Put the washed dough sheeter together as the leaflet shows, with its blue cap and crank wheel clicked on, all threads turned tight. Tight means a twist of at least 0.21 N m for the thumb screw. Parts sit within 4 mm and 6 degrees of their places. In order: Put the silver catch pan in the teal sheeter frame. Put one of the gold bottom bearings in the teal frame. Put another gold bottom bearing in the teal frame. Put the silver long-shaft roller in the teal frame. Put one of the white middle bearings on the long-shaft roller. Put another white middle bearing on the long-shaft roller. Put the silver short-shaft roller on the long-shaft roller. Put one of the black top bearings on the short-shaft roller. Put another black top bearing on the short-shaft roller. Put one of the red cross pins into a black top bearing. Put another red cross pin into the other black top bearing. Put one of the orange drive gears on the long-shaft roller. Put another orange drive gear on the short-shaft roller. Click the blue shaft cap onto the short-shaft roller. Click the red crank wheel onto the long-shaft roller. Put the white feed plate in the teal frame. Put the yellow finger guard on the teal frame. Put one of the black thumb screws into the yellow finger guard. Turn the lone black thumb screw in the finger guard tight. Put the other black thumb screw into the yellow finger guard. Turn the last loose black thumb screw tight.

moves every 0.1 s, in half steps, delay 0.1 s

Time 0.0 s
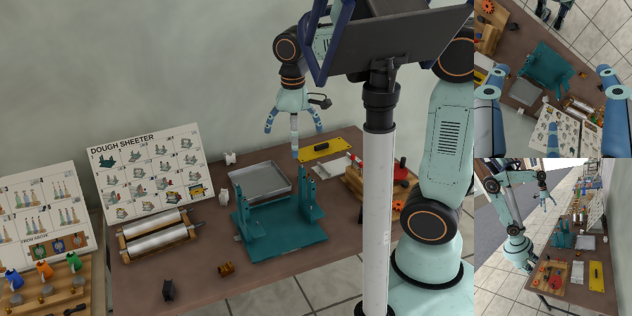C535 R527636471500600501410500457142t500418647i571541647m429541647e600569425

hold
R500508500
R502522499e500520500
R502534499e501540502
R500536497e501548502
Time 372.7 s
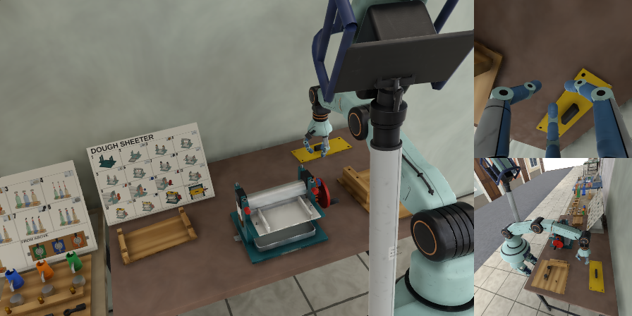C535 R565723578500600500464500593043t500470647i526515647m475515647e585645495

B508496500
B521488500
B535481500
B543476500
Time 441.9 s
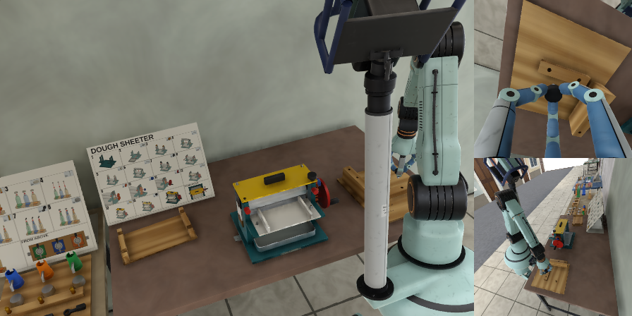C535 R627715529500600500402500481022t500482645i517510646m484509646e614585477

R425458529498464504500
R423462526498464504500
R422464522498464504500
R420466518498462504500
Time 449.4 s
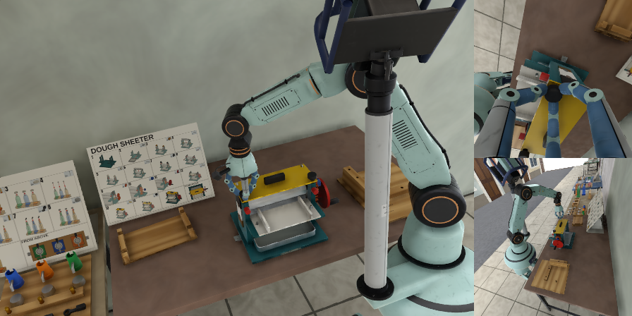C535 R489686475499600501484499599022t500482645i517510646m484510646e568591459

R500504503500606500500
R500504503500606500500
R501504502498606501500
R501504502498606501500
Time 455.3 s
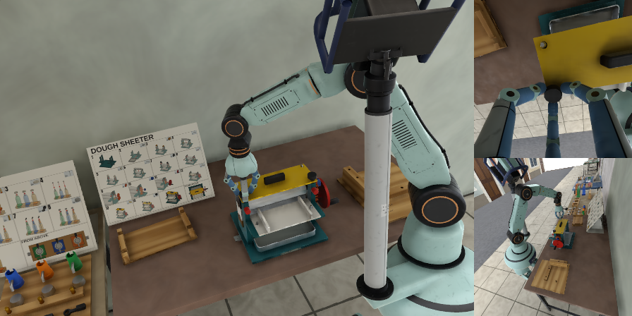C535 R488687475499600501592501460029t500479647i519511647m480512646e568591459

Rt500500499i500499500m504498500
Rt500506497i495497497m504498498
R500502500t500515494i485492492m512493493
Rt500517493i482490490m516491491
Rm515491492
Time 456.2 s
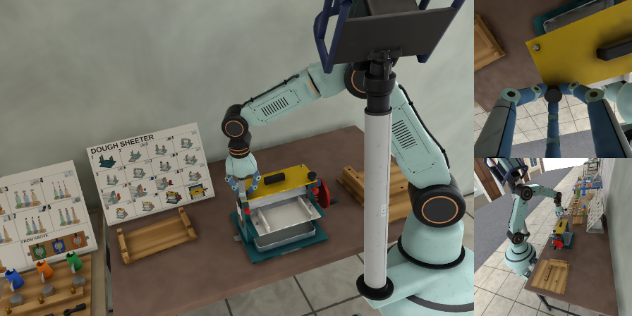C535 R488687475499600501580502441023t500481646i517510646m483510646e568591459

R500500500498602501500
R500500500498602501500m521487487
R500500500498604501500
R499500498500602500500
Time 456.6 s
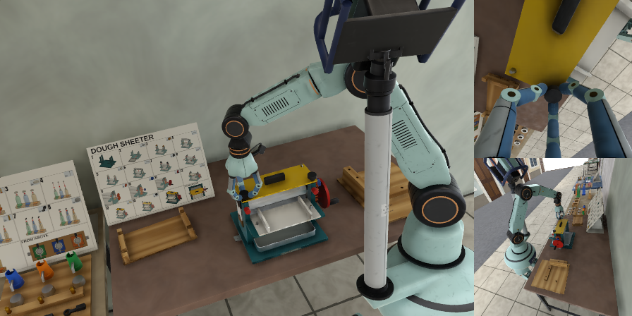C535 R488687475499600501517501401023t500481646i517510646m483510646e568591459

R500500500498602501500
R500500500498604501500
R500500500498602501500
R499500498498602501500
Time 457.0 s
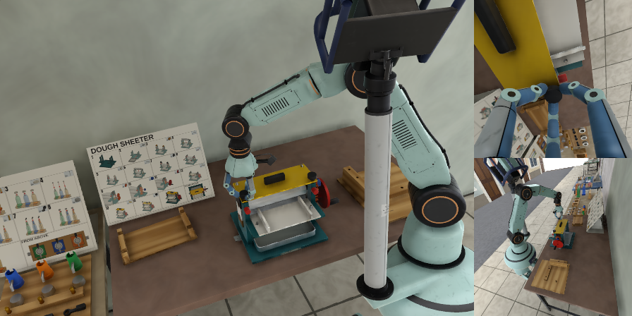C535 R489687475499600501443500418023t500481646i517510646m483510646e568591459

R500500500498604501500
R500500500498604501500
R500500500498602501500
R500500500498602501500
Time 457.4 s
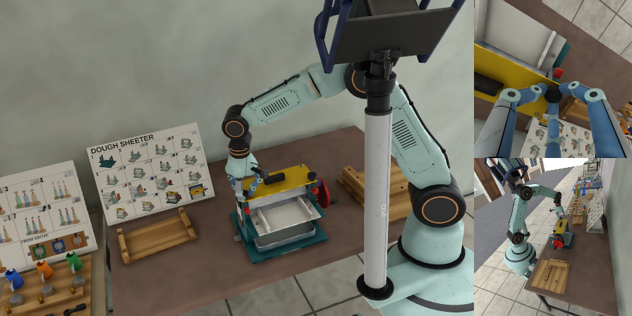C535 R489687475499600501402499482023t500481646i517510646m483511646e568591459

R500500500498602501500
R498500501500602500500m521485487
R498500501500604500500
R500500500500602503500
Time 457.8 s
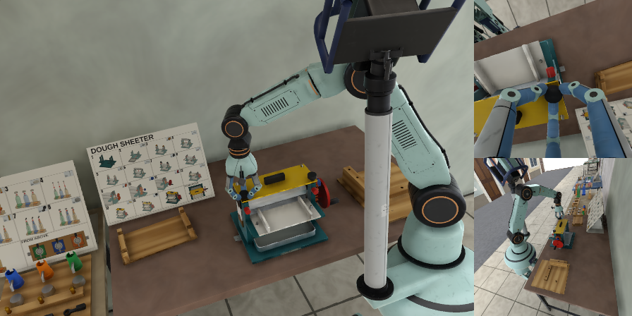C535 R489687475499600501417499555023t500481646i517510646m483510646e568591459

R500500500500602503500
R500500500498604501500
R500500500498602501500
R501500502500602500500
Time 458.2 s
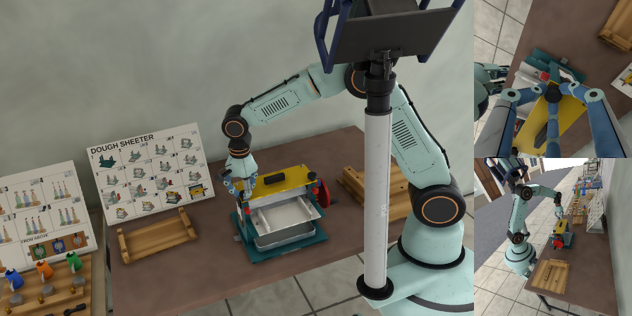C535 R488687475499600501471499596023t500481646i517510646m483510646e568591459

R501500502500602500500
R500500500500602500500
R500500500500604500500
R501500502500604500500
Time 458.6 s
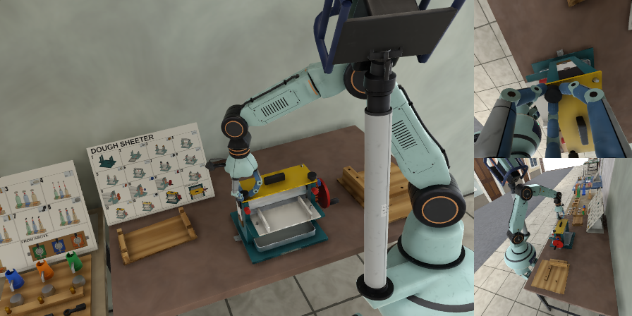C535 R488687475499600501554500584023t500481646i517510646m483510646e568591459

R501500502500602503500
R500500500501602502500
R502500499500596500500
R500500500500560500500
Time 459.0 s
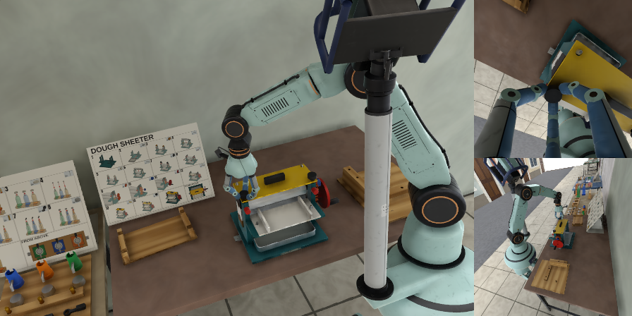C535 R488687475499600501595501532023t500481646i517510646m483510646e568591459

R500500500500522500500
Rt500517492i479489488m518487489
Rt500514494i483491491m514489492
Rt500510496i487493494m511492494
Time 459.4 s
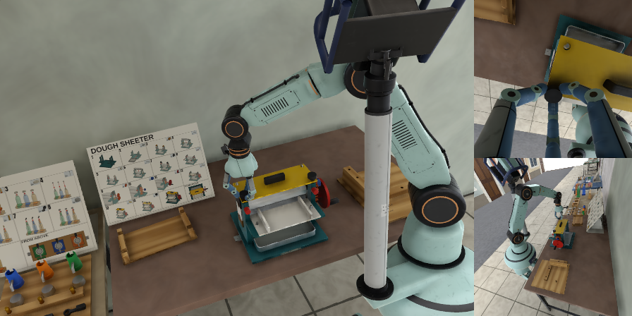C535 R488687475499600501600501505023t500481646i517510646m483510646e568591459

Rt500504498i496497498m504497498
Rt500499500i501500500m500501500
Rt500497500i503501500m498501500
Rt500496500i504502500m496502500
Rt500494500i504502500m495503500
Rt500496500m497502501
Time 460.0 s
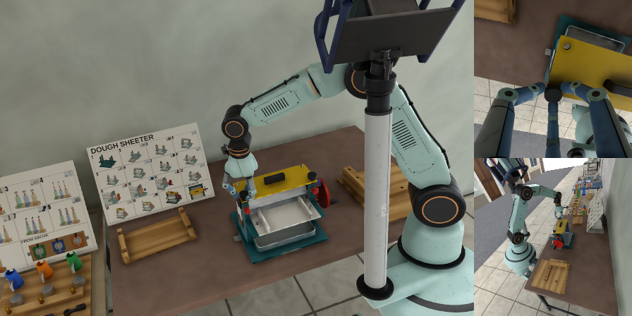C535 R488687475499600501600501505031t500477647i521512646m480512646e568591459

hold
R500500500500492500500
R500500500500456500500
R500500500500420500500
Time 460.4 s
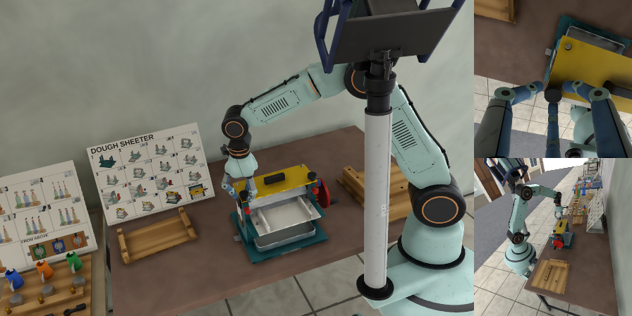C535 R488687475499600501599501512037t500473647i523513647m477514647e568591459

R501500502500402500500
R500500500502398499500
R500500500502396499500
R500500500502396499500
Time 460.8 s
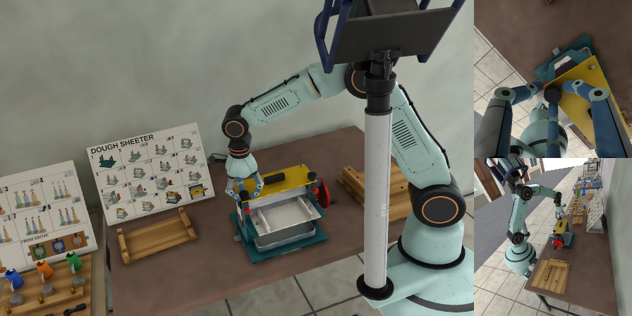C535 R488687475499600501565500576037t500473647i523513647m477514647e568591459

R500500500500398500500
R500500500500398500500
R500500500502398499500
R500500500502398499500
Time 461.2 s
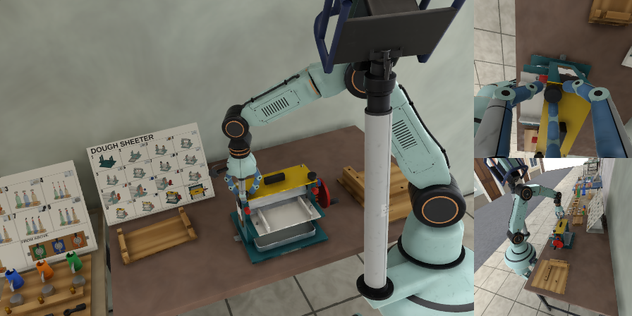C535 R488687475498600501494499600037t500473647i523513647m477514647e568591459

R500500500502398499500
R500500500502398499500
R500500500499398498500
R500500500499396498500
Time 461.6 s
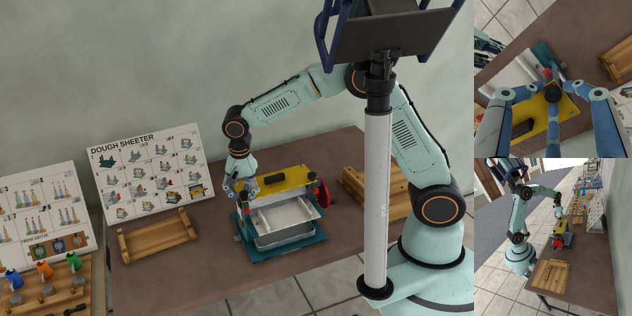C535 R488687475499600502425498567037t500473647i523513647m477514647e568591459

R500500500502398499500
R500500500502396499500
R500500500502398499500
R500500500500398500500
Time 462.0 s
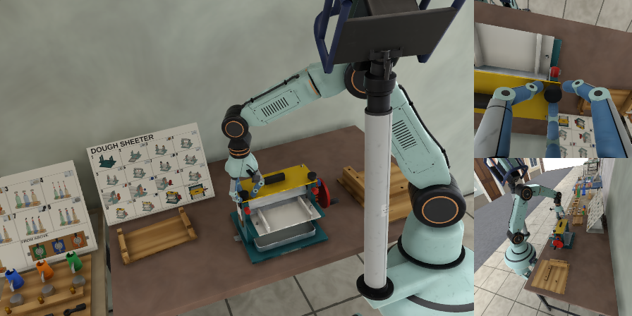C535 R488687475499600501400499495037t500473647i523513647m477514647e568591459

R500500500500398500500
R500500500502396499500
R500500500502396499500
R500500500502398499500
